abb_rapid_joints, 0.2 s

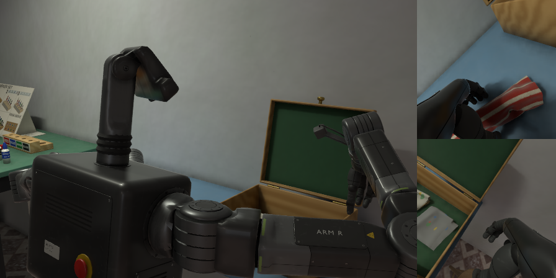R joints 94 61 -60 105 75 -88 41, 534 -295 202, -9 9 -99, 100 0 -9, 59, tips 15 10 124, 24 84 125, 6 84 125, -10 41 66, -21 39 59. L joints 42 68 -35 120 52 -69 37, 486 312 25, 0 0 -100, -99 12 0, 69, tips 15 -7 125, 21 -90 125, 4 -92 125, -12 -91 122, -28 -93 108. Torso joints 175. Base. Camera -436 -654 615, 74 62 -25, 64 -77 -1
T_ROB_R: MoveAbsJ [93.8,61.2,-59.5,104.7,75.5,-87.8,41.4], vmax, fine, tool0;
T_ROB_R: g_MoveTo 59.3;
T_ROB_R: Set_thumb [14.9,9.6,124.4];
T_ROB_R: Set_index [23.9,83.9,125.2];
T_ROB_R: Set_middle [6.3,83.9,125.2];
T_ROB_R: Set_ring [-9.8,40.7,66.2];
T_ROB_R: Set_little [-21.0,39.4,59.0];
T_ROB_L: MoveAbsJ [42.1,67.8,-34.6,120.4,51.8,-68.7,36.9], vmax, fine, tool0;
T_ROB_L: g_MoveTo 68.9;
T_ROB_L: Set_thumb [15.2,-7.0,124.7];
T_ROB_L: Set_index [20.6,-89.9,125.4];
T_ROB_L: Set_middle [4.2,-91.8,125.4];
T_ROB_L: Set_ring [-12.2,-91.2,121.6];
T_ROB_L: Set_little [-27.6,-92.9,107.9];
Set_torso [174.8];
Set_base [0.0,0.0,0.0];

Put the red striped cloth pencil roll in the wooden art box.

T_ROB_R: g_MoveTo 59.6;
T_ROB_R: Set_thumb [15.2,10.1,124.3];
T_ROB_R: Set_index [23.8,83.6,125.2];
T_ROB_R: Set_middle [6.2,83.6,125.3];
T_ROB_R: Set_ring [-9.9,40.7,65.5];
T_ROB_R: Set_little [-21.5,39.5,58.7];
T_ROB_L: MoveAbsJ [41.2,67.7,-34.9,120.1,50.9,-67.7,37.2], vmax, fine, tool0;
T_ROB_L: g_MoveTo 63.8;
T_ROB_L: Set_thumb [15.1,-7.6,124.8];
T_ROB_L: Set_index [20.6,-88.9,125.4];
T_ROB_L: Set_middle [4.3,-90.0,125.4];
T_ROB_L: Set_ring [-12.2,-90.9,121.6];
T_ROB_L: Set_little [-27.6,-92.9,108.0];
Set_base [0.2,0.1,0.0];
